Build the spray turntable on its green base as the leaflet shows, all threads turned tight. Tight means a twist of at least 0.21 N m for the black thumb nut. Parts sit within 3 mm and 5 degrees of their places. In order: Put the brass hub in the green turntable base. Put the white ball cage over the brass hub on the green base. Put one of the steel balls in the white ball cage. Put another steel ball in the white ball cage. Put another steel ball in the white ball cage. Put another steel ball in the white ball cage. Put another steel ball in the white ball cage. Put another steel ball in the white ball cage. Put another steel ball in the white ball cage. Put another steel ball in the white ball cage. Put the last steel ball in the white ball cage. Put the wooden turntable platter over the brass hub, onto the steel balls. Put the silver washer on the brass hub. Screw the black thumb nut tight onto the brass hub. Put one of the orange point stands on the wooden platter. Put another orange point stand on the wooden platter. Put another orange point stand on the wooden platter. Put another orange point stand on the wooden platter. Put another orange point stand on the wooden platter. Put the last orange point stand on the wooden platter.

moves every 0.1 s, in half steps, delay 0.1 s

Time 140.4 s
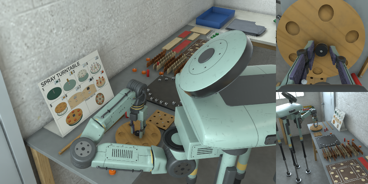C534 R497729509500600500407500538037e449690435

R500500498500450500500e506474487
R500500498500418500500
R502500498500396500500e515446478
R502500500500384498500e522436475
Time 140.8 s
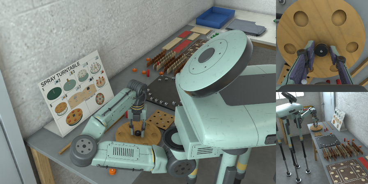C534 R497729509500600500401500485037e451682432

R500500500500382500500
R500500498500380500500e516464488
R500498500500380500500e507484493
R502500500500380500500e502494498
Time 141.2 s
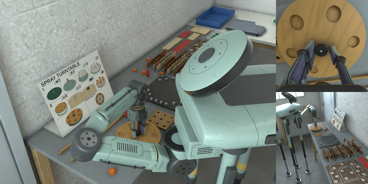C534 R497729509500600500449500414037e455673429

R502500500500380500500e498504502
R502500500500384500500e498504502
R500500500500384500500e502498500
R500500500500382500500e500502502
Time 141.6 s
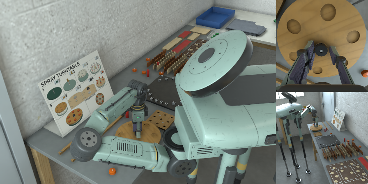C534 R497729509500600500535500406037e455673429

R500500502500380500500e497504504
R502500502500382500500e500498502
R502500502500382500500e500500502
R500500500500380500500e498506502
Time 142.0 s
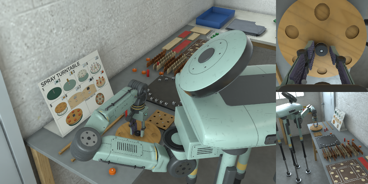C534 R498729509499600500594501467037e455673430

R498500502500380498500e502496498
R498500502500380498500e502494498
R500500500498384500500e500500502
R500500500498384500500e500498500
